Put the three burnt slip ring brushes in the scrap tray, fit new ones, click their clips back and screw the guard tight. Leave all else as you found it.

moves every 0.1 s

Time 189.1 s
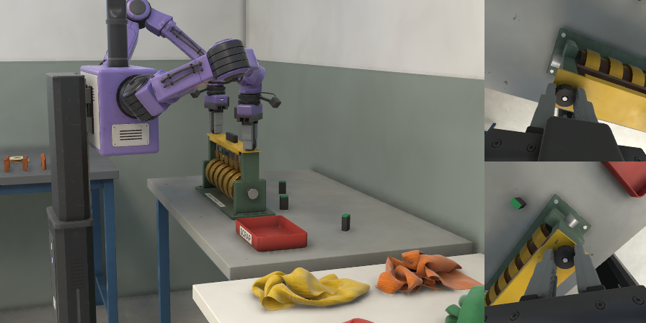C510 R505581767500600500473500404027e491514685 L477581858500600500553500415027e409477865

R500500500500432500500 L500500500500433500500
R500500500500432500500e505516498 L500500500500433500500e510490461
R500500500500432500500 L500500500500433500500
R500500500500433500500 L500500500500433500500
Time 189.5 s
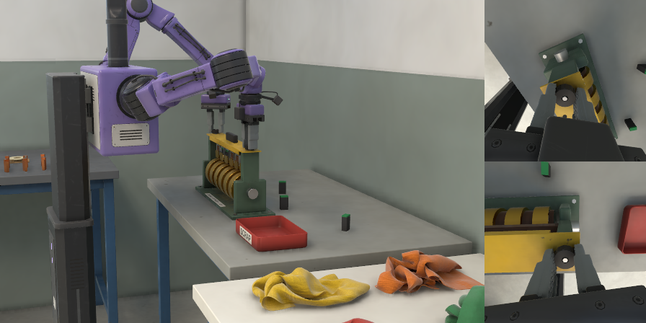C510 R505581767500600500544500410027e493519685 L477581858500600500596500472027e412473851

R500500500500433500500e504515499 L500500500500433500500
R500500500500433500500 L500500500500433500500
R500500500500437500500 L500500500500438500500e509501467
R500500500500445500500 L500500500500446500500
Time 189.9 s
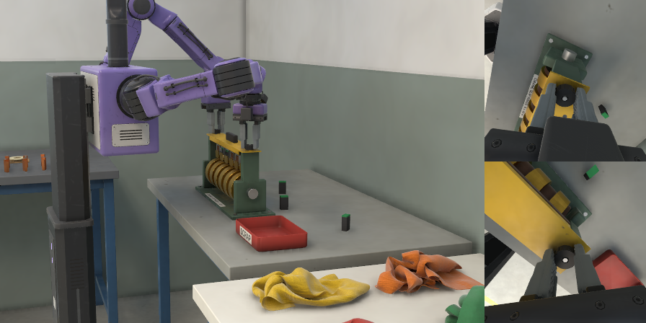C510 R505581767500600500598500480027e494524684 L477581858500600500581500559027e416473837

R500500500500464500500 L500500500500464500500
hold
R500500500500495500500
hold
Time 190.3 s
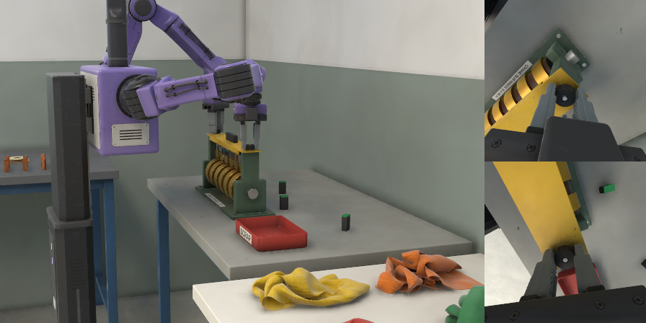C510 R505581767500600500599500512027e494526684 L477581858500600500558500581027e417473833

hold
R500500500500500500510 L500500500500500500510
hold
hold
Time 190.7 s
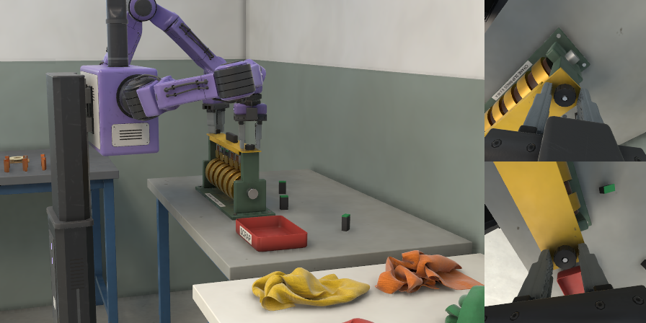C510 R505581767500600500599500512037e494526684 L477581858500600500558500581037e417473833

hold
R499500500500503500500 L499499500500503500500
R499500500500518500500e500500500 L499499500500518500500
R500500500500536500500 L499500500500536500500
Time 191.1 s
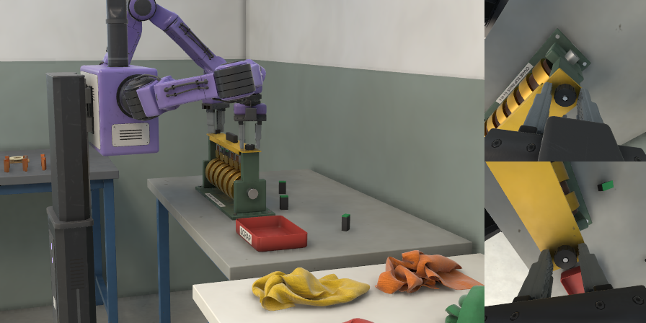C510 R505581767500600500600500506037e494526684 L477581858500600500563500578037e416473833

R500500500500552500500 L500500500500552500500
R500499500500561499500 L500500500500561500500
R500499500500566499500e497486501 L500500501500566500500e490501540
R500499500500568500500 L500500500500567500500
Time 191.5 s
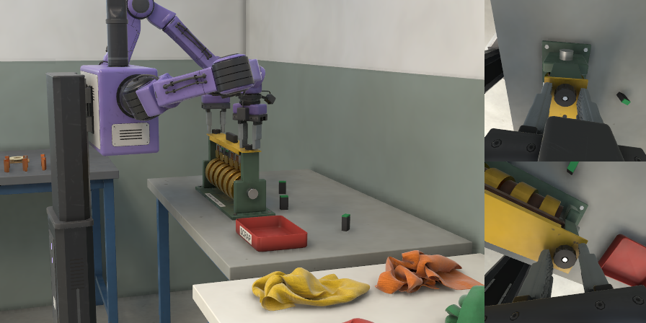C510 R505581767500600500574500433037e493521684 L477581858500600500600500509037e414472844

R500500500500568500500 L500500500500567500500
R500500501500567500500 L500500500500567500500
R500500500500567500500e496485503 L500500500500567500500e490511542
R499500500500567500500 L500500500500568500500
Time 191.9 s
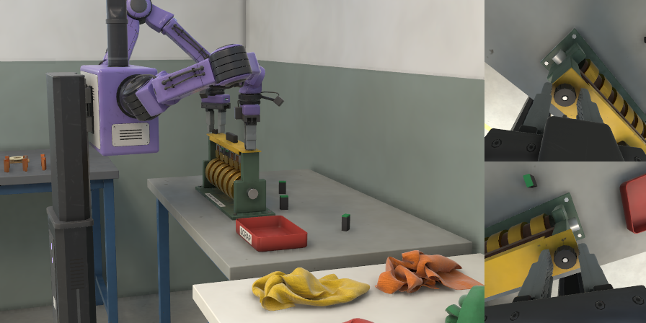C510 R505581767500600500511500401037e492516685 L477581858500600500581500441037e410474859

R499500500500568500500 L500500500500567500500
R500500500500568500500e495484505 L500500500500567500500
R500499500500568500500 L500500500500567500500
R500499500500567500500 L500500500500567500500e493524538
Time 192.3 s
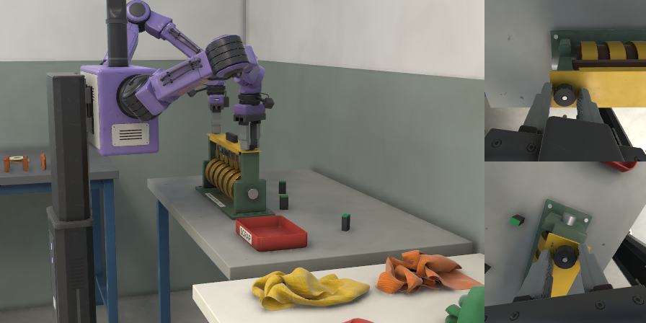C510 R505581767500600500427500432037e490510686 L477581858500600500500500400037e408480873

R500499500500567500500 L500500500500567500500
R500500500500567500500e492480507 L500500500500567500500
R500500500500568500500 L500500501500567500500
R500500500500568500500 L500500500500567500500e497527528
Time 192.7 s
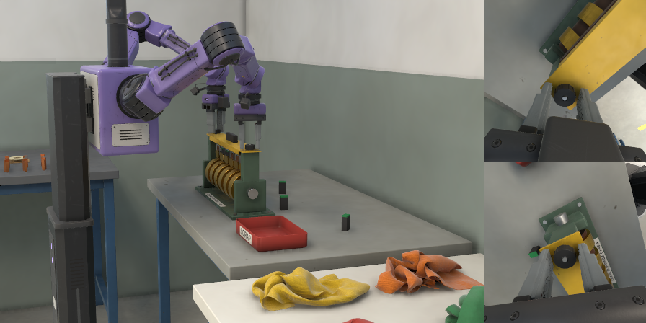C510 R505581767500600500400500508037e487503689 L477581858500600500427500432037e406489885

R500500500500568500500 L500500500500567500500
R500500500500567500500e488477512 L500500500500567500500
R500500500500567500500 L500500500500567500500
R500500500500567500500 L500500500500567500500e499525518
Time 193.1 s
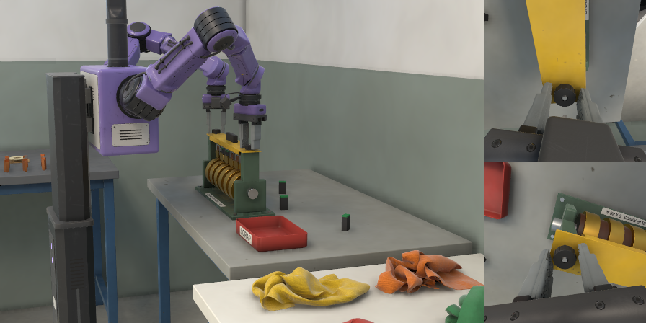C510 R505581767500600500438500578037e482494693 L477581858499600500400499507037e406498893

R500499500500567500500 L500500500500567499500
R500499500500567500500e481475519 L500500500500567499500
R500499500500568500500 L499500500500568500500
R500500500500568500500e479476523 L499500500500568500500
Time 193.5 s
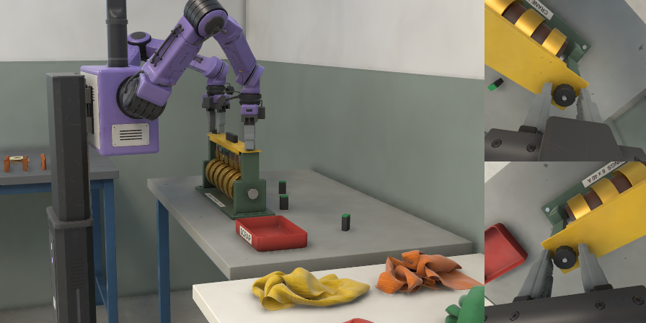C510 R505581768500600500516500599037e476485701 L477581858500600500438500578037e406506898

R500500499500567500500 L500500500500568500500
R500500500500567500500e476478528 L500500500500567500500
R500500500500567499500 L500500500500567500500
R500500500500566499500e475482531 L500500500500566500500e501519508
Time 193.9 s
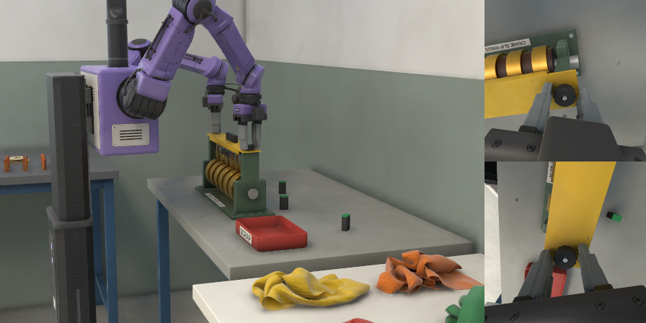C510 R505581767500600500577500563037e468477711 L477581858500600500505500600037e406513901

R500499500500562499500 L500500500500562500500
R500499500500554500500 L500501500500555500500
R500500500500536500500 L500500499500536500500
L500500499500518500500
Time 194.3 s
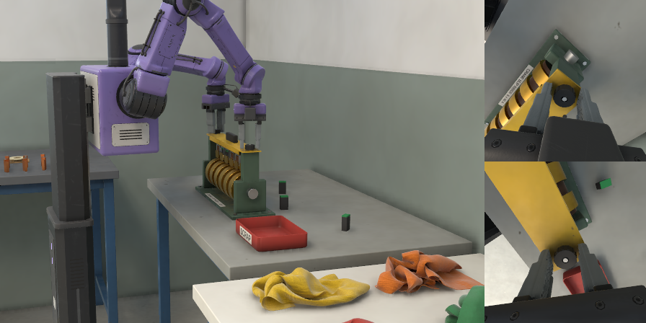C510 R505581768500600500600500499037e460472722 L477581858500600500568500573037e406518903

R500500499501505500500
R500500499501501500480 L500500500500501500480
R500500500500500500500 L500500500
R500500500
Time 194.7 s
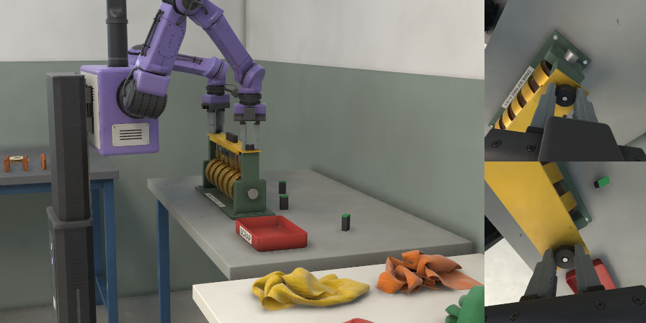C510 R505581767500600500600500497027e460472722 L477581858500600500570500571027e406518903

hold
R500500500500497500500 L500500500500497500500
R500500500500482500500e509504488 L500500500500482500500
R500500500500464500500 L500500500500464500500
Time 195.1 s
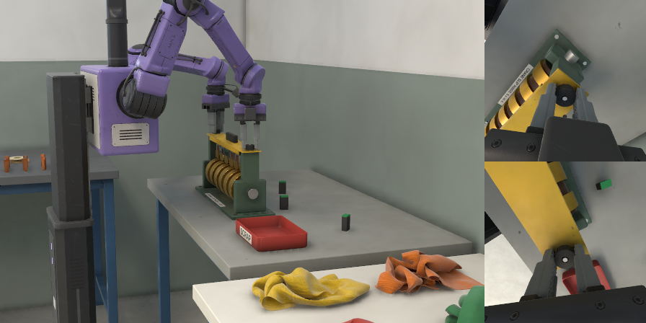C510 R505581767500600500600500508027e460472721 L477581858500600500561500579027e406517903

R500500500500447500500e522511471 L500500500500447500500
R500500500500438500500 L500500500500438500500e499487495
R500500500500434500500 L500500500500434500500
R500500500500433500500e525521468 L500500500500433500500
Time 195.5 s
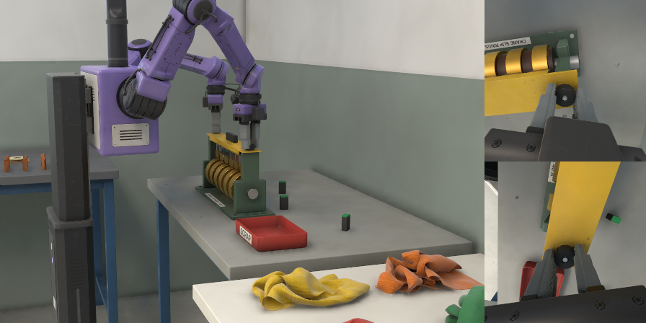C510 R505581767500600500568500574027e468477710 L477581858500600500491500600027e406513901

R500500500500433500500 L500500500500433500500
R500500500500433500500e525525471 L500500500500432500500e499482492
R500500500500433500500 L500500500500432500500
R500500500500433500500e522528475 L500500500500432500500
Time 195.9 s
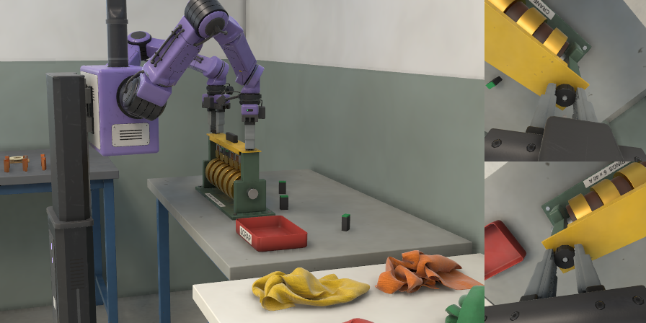C510 R505581767500600500492500600027e476485700 L477581858500600500421500561027e406506898

R500500500500433500500 L500500500500433500500
R500500500500432500500e519528481 L500500500500433500500e500478486
R500500500500432500500 L500500500500433500500
R500500500500433500500e516527485 L500500500500432500500
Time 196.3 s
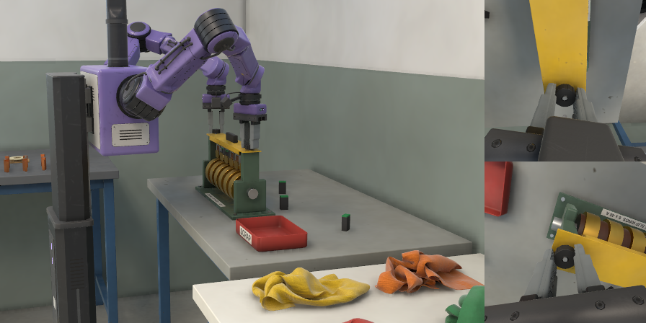C510 R505581767500600500421500561027e483495693 L477581858500600500401500484027e406498893

R500500500500433500500 L500500500500432500500e501475479
R500500500500433500500 L500500500500432500500
R500500500500432500500 L500500500500433500500e502475475
R500500500500432500500 L500500500500433500500
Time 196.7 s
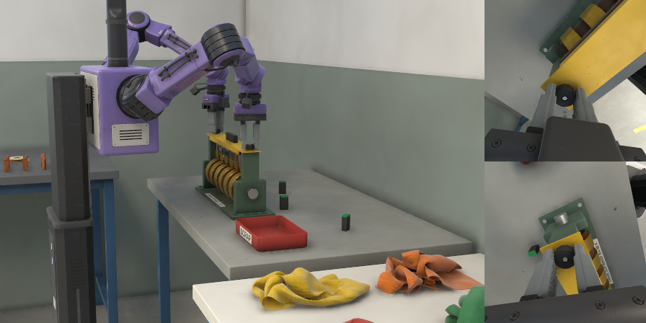C510 R505581767500600500400500494027e487504689 L477581858500600500437500422027e406489885

R500500500500433500500e509522493 L500500500500433500500e504476469
R500500500500433500500 L500500500500432500500
R500500500500433500500 L500500500500432500500e506478465
R500500500500432500500 L500500500500433500500
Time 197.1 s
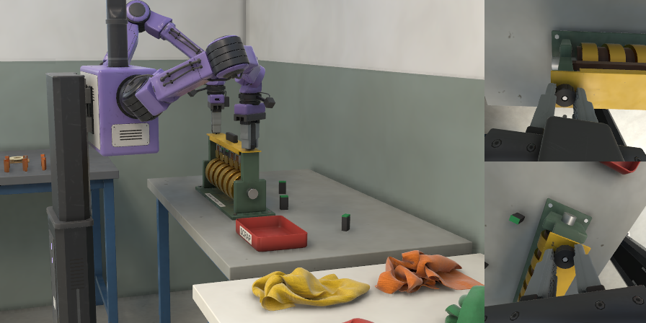C510 R505581767500600500445500416027e490511686 L477581858500600500525500403027e408480873

R500500500500432500500e506517496 L500500500500433500500
R500500500500432500500 L500500500500433500500
R500500500500433500500e506519497 L500500500500433500500e509487460
R500500500500433500500 L500500500500433500500
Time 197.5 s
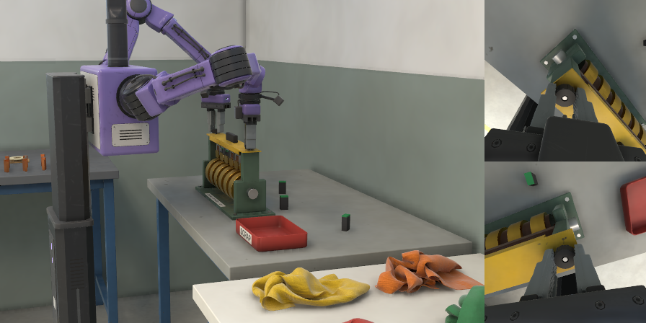C510 R505581767500600500524500403027e492517685 L477581858500600500588500453027e410474859

R500500500500433500500 L500500500500433500500
R500500500500432500500 L500500500500433500500e509495461
R500500500500432500500 L500500500500433500500
R500500500500433500500e504516499 L500500500500433500500
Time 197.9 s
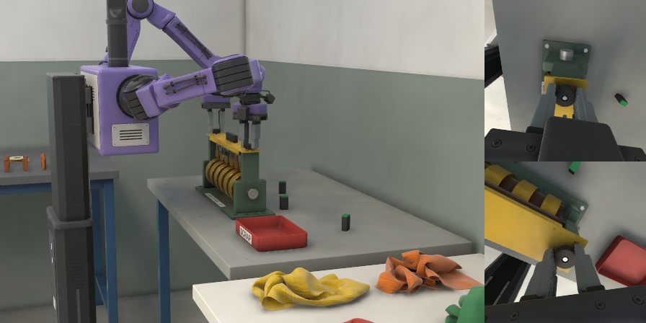C510 R505581767500600500588500452027e493522684 L477581858500600500595500533027e413472845

R500500500500437500500 L500500500500438500500
R500500500500445500500 L500500500500445500500
R500500500500464500500 L500500500500464500500
R500500500500482500500
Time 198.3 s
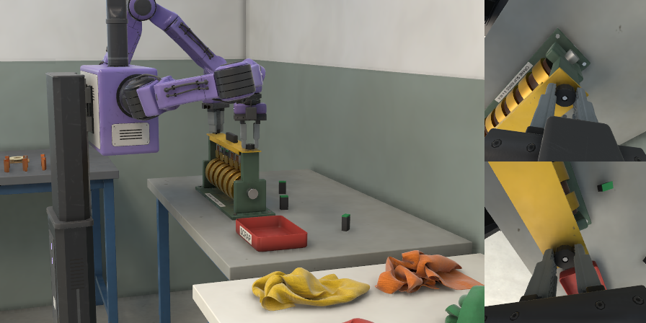C510 R505581767500600500600500510027e494526684 L477581858500600500560500580027e416473833

hold
hold
L500500500500500500500
R500500500500500500510 L500500500500500500510
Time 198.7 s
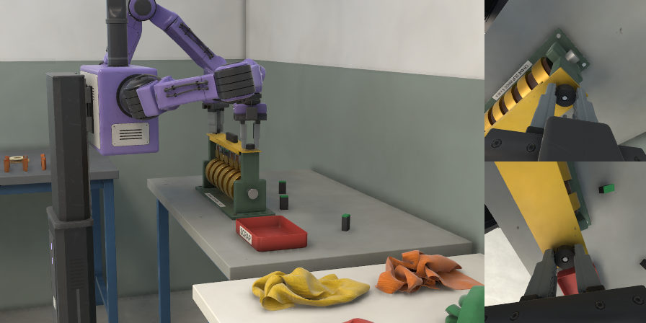C510 R505581767500600500599500512030e494526684 L477581858500600500558500581027e417473833

hold
hold
hold
R499499500500503500500 L499500500500503500500
R499499500500518500500 L499500500500518500500
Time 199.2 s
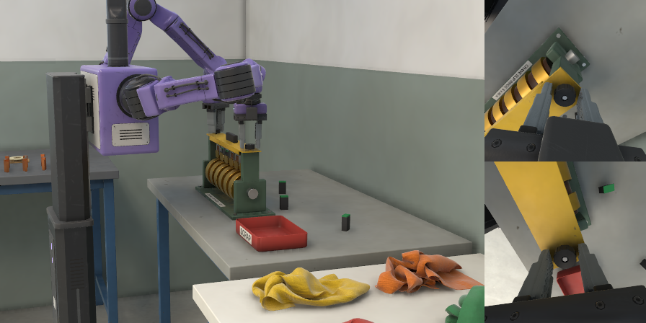C510 R505581767500600500599500512037e494526684 L477581858500600500559500581037e417473833

R500500500500536500500e499496500 L500500500500536500500
R500500501500553500500 L500500500500552500500e491498532
R500500501500562500500 L500500500500561500500
R500499501500566500500 L500499501500566500500
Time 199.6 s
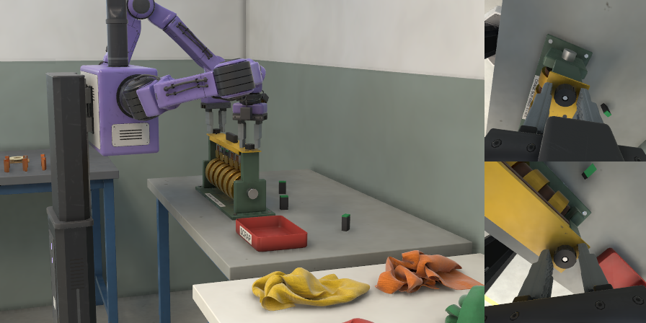C510 R505581767500600500595500468037e494523684 L477581858500600500588500548037e414472842

R500500500500567500500 L500500500500567500500
R500500499500567500500e496486501 L500500500500567500500
R500500499500568500500 L500500500500567500500e490509542
R500500500500568500500 L500500500500567500500
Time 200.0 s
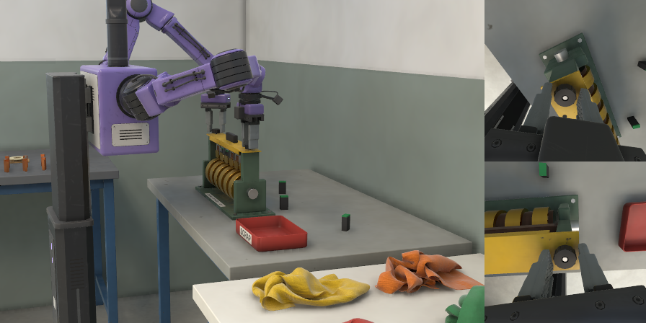C510 R505581767500600500531500405037e492518685 L477581858500600500591500459037e411474856

R500500500500568500500 L500500500500567500500
R499500501500567500500 L500500500500567500500e492516540
R499500500500567500500e494482504 L500500500500567500500
R500500500500567500500 L500500500500567500500
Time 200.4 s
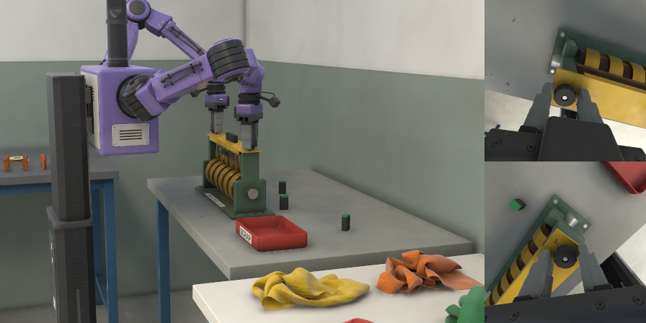C510 R505581767500600500451500413037e490512686 L477581858500600500531500405037e408479870

R500499500500568500500e494483506 L500500500500567500500
R500499500500568500500 L500500500500567500500
R500499500500567500500 L500500500500567500500e495526533
R500500500500567501500 L500500500500567500500
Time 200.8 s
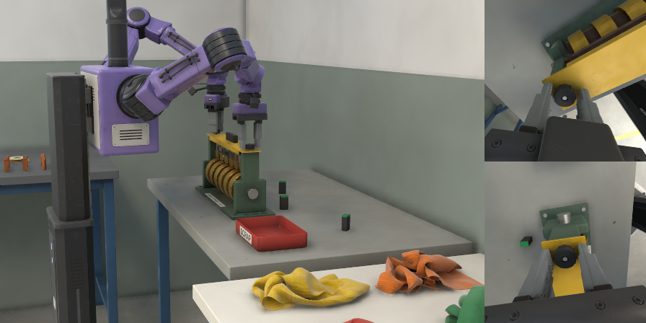C510 R505581767500600500403500477037e488505688 L477581858500600500451500413037e406487883

R500500500500567501500e490478510 L500500500500567500500
R500500500500568500500 L500500500500567500500
R500500500499568500500e488477512 L500500500500567500500e498527523
R500500500500567500500 L499500500500567500500
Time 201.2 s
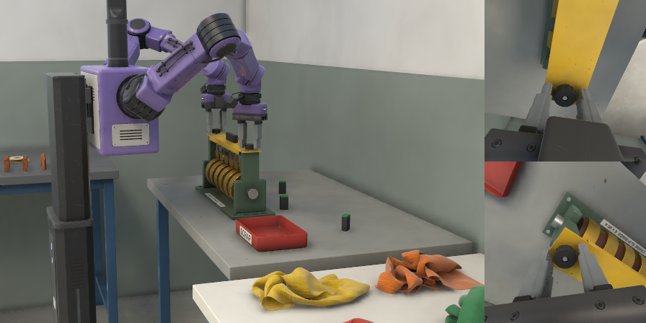C510 R505581767500600500417500556037e484497692 L477581858499600500403499477037e406496891

R500500500500567500500 L499500500500568499500
R500499500500567500500e483474517 L500500500500568499500
R500499499500568500500 L500500500500567500500
R500499500500568500500e480475521 L500500500500567500500e501522512
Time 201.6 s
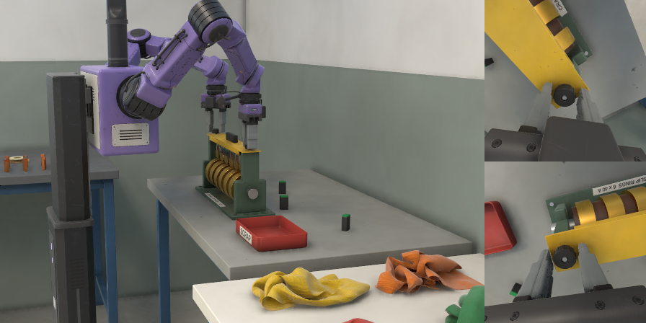C510 R505581768500600500475500597037e478488698 L477581858500600500412500547037e405505897

R500500500500567500500 L500500500500567500500
R500500500500567500500e477476526 L500500500500567500500
R500500500500567500500 L500500500500567500500
R500500500500567500500e476480530 L500500500500568500500
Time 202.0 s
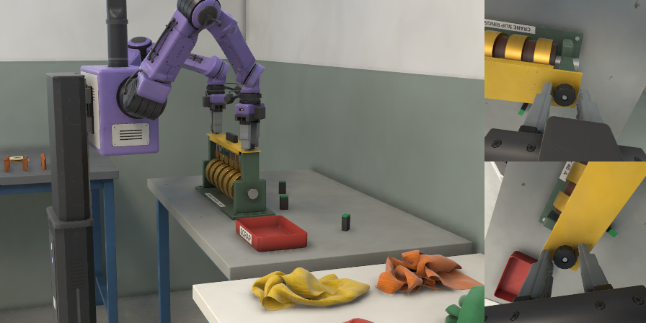C510 R505581767500600500563500578037e470479708 L477581858500600500484500599037e406511900

R500500500500566500500 L500500499500567500500
R500499500500562500500e477485529 L500500500500563500500
R500499500500554500500 L500500500500555500500
R500499500500536500500 L500500500499536500500e500512504
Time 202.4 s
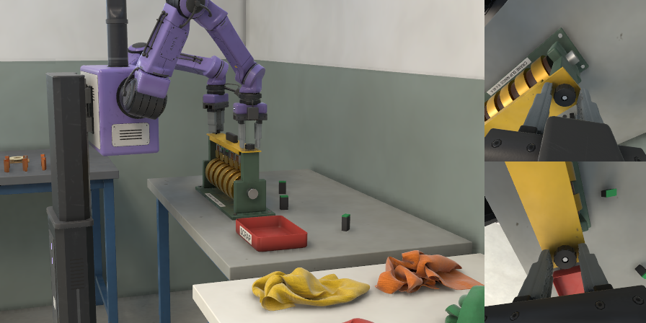C510 R505581768500600500598500520037e462473718 L477581858500600500551500586037e406516902

hold
R500500500500505500500 L500500500500505500500
R500500499500500500480 L500500499500501500480
L500500499
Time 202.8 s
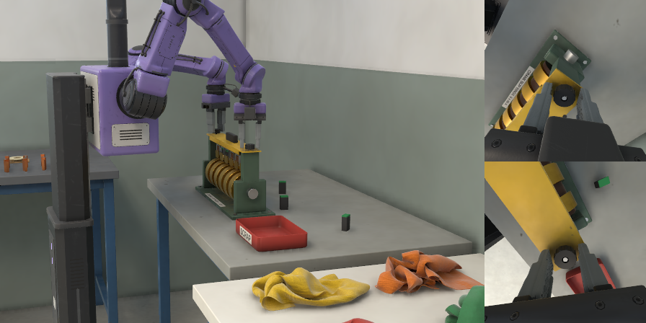C510 R505581768500600500600500497037e460472721 L477581858500600500570500571035e406518903

hold
hold
R500500500500497500500 L500500500500497500500
R500500500500482500500 L500500500500482500500
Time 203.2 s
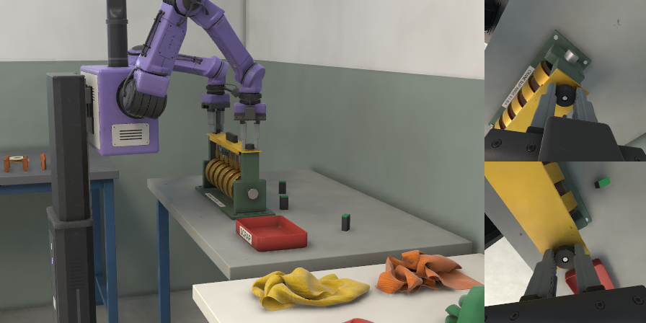C510 R505581767500600500600500499027e460472721 L477581858500600500568500573026e406518903

R500500500500464500500e514507481 L500500500500464500500
R500500500500448500500 L500500500500447500500
R500500500500439500500e525515467 L500500500500438500500
R500500500500434500500 L500500500500434500500
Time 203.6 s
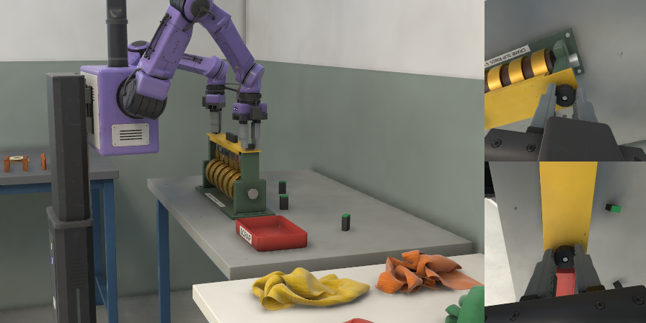C510 R505581767500600500581500558027e466476713 L477581858500600500512500599026e406514902

R500500500500433500500e527522466 L500500500500433500500e499484494
R500500500500433500500 L500500500500432500500
R500500500500433500500 L500500500500432500500
R500500500500433500500e523527474 L500500500500432500500e500481490
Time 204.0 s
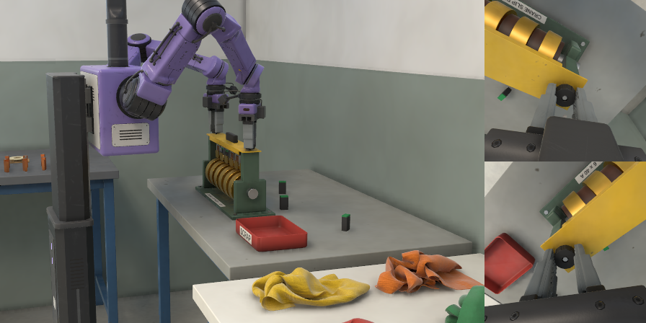C510 R505581767500600500512500599027e474483702 L477581858500600500435500576026e405508899

R500500500500433500500 L500500500500433500500
R500500500500433501500 L500500500500433500500
R500500500500432501500e518528481 L500500500500433500500e500478486
R500500500500432500500 L500500500500432500500
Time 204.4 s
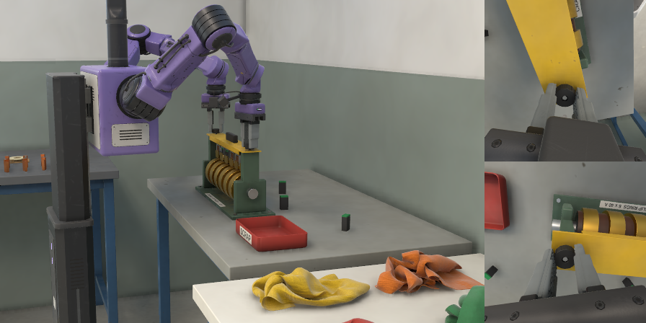C510 R505581767500600500444500583027e481493694 L477581858500600500401500514026e405500894

R500500500500432500500e516528485 L500500500500432500500
R500500500500433500500 L500500500500432500500e502475480
R500500500500433501500 L500500500500433500500
R500500500500433500500 L500500500500433500500
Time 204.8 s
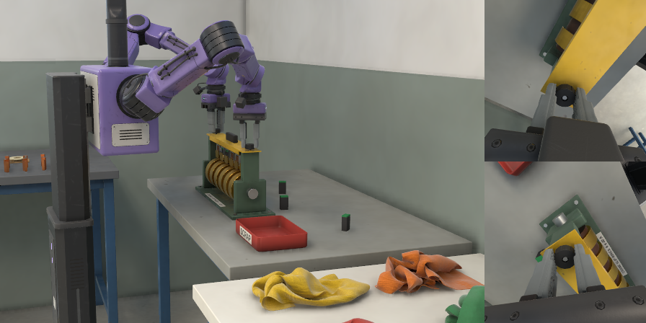C510 R505581767500600500400500504027e486502689 L477581858500600500429500429026e406492888

R500500500500433500500e510522493 L500500500500433500500e503475472
R500500500500432500500 L500500500500432500500
R500500500500432500500 L499500500500432500500
R500500500500432500500e507519496 L499500500500433500500e506477465
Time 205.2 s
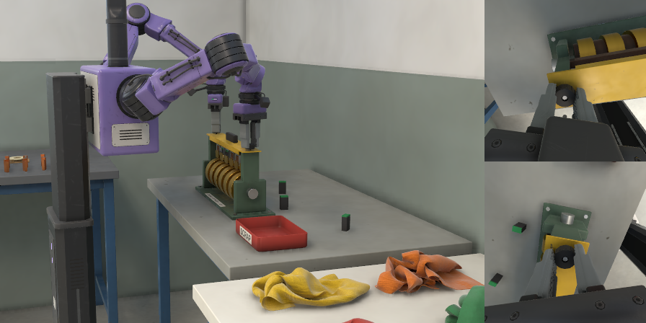C510 R505581767500600500430500429027e489509686 L477581858500600500505500400026e407483877

R500500500500433500500 L499499500500433500500
R500500500500433500500e507520498 L499499500500433500500
R499499500500433500500 L499499500500433500500
R499499500500432500500 L499499500500433500500e508487461
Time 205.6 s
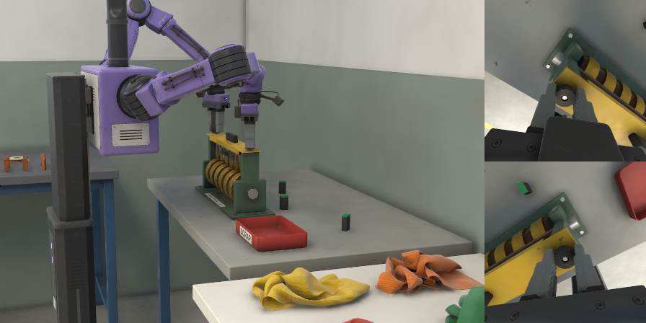C510 R505581767500600500504500400027e491516685 L477581858500600500576500435026e409476863

R499499500500432500500 L499498500500433500500
R499498500500432500500 L499498500500432500500
R499498500500433500500e504515499 L499498500500432500500
R500498500500433500500 L500497500500433500500
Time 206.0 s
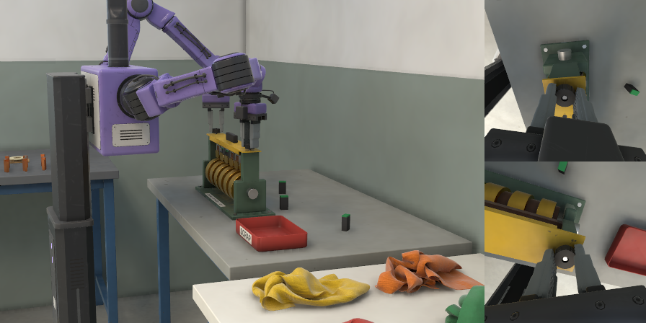C510 R505580767500600500576500435027e493521684 L477581858500600500599500513026e412472848

R500497500500433500500 L500497500500434500500e509499463
R500497500500437500500 L500497500500438500500
R499498500500445500500 L499497500500446500500
R500500500500464500500 L500499500500464500500
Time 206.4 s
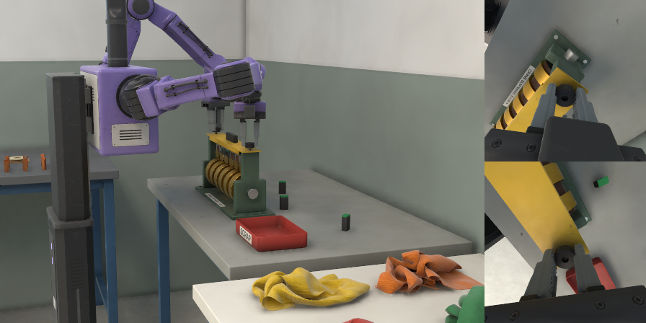C510 R505580767500600500600500496027e494525684 L477580858500600500570500571026e415472836

L500500500
R500500500500495500500
hold
hold
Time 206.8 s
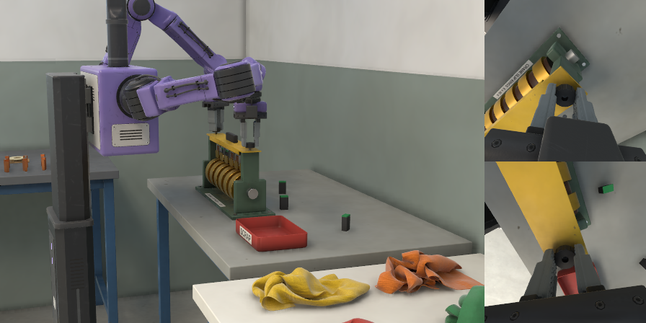C510 R505580767500600500599500512027e494526684 L477580858500600500558500581026e416473833

R499495500 L500495500
R500490500500501500500 L500490500
R500483498500504500500e498495499 L498483501500504500500
R499479497500510500500e497493497 L495479502500509500500e482493512
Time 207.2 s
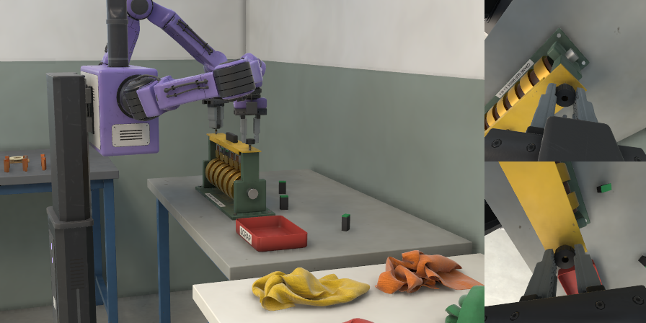C510 R505576767500600500600500509027e494525684 L477576858500600500560500580026e414472833

R498482493500521500500 L491482504500519501500e471492545
R498487490500530500500 L488488506500529500500e465497572
R498493488500537500500 L485494509500537500500e463507583
R498497486500545500500 L482497511500545500500e463517580
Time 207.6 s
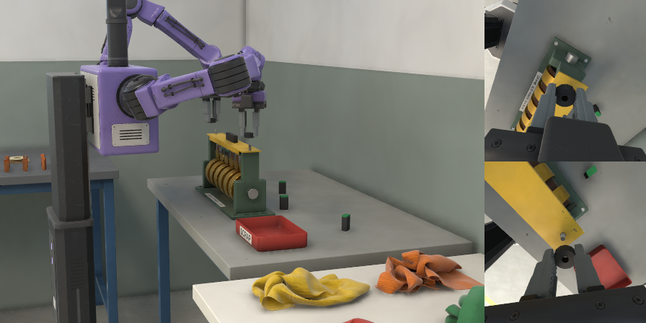C510 R505571764500600501596500473027e491522681 L472572860500600500585500553026e403471853

R498500483499552500500 L479500512500553500500e463526575
R498501480500557500500 L477504512500558500500e465532569
R498502479500558500500 L476508512500559500500e467537561
R497504480500559500500 L476513513501559500500e471540553
